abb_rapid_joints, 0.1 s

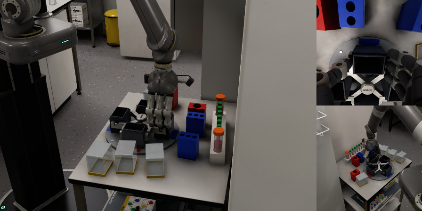R joints -31 47 -16 102 9 39 58, 586 161 925, 1 -3 -100, 43 -90 3, 76, tips 0 -51 176, 30 48 178, 0 48 178, -30 47 178. Torso joints 886. Base. Camera 1343 -735 1637, -57 65 -50, 76 65 -2
MoveAbsJ [-30.6,47.2,-16.3,101.8,8.6,38.9,58.1], vmax, fine, tool0;
g_MoveTo 75.6;
Set_thumb [0.0,-50.5,175.8];
Set_index [30.3,47.8,178.0];
Set_middle [0.0,48.4,178.3];
Set_ring [-30.3,47.3,177.7];
Set_torso [886.0];
Set_base [0.0,0.0,0.0];

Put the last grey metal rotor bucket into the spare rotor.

MoveAbsJ [-30.8,46.1,-16.6,102.0,8.1,39.9,57.9], vmax, fine, tool0;
g_MoveTo 84.7;
Set_thumb [0.0,-54.9,175.8];
Set_index [30.3,52.7,178.0];
Set_middle [0.0,52.4,178.3];
Set_ring [-30.3,53.1,177.7];
